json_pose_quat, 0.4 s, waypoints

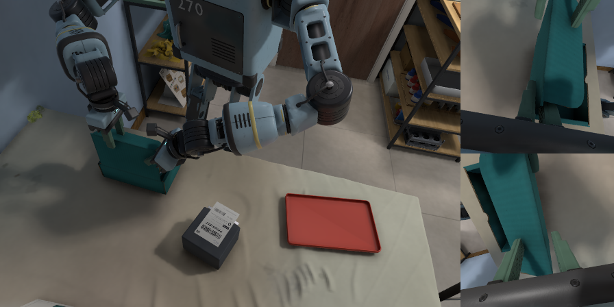R 496 -26 203, 1 -1 -100, 97 24 0, 41. L 481 76 161, 15 -68 -71, -98 -21 0, 7. Base. Camera 866 504 863, -58 -28 -77, -50 86 7
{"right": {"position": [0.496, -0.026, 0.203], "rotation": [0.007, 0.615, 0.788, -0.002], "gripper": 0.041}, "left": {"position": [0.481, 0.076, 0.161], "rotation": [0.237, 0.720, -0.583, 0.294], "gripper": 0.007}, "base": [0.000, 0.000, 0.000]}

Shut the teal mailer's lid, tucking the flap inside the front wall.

{"right": {"position": [0.497, -0.027, 0.200], "rotation": [0.008, 0.615, 0.788, -0.003], "gripper": 0.042}, "left": {"position": [0.484, 0.077, 0.150], "rotation": [0.237, 0.726, -0.575, 0.293], "gripper": 0.034}}
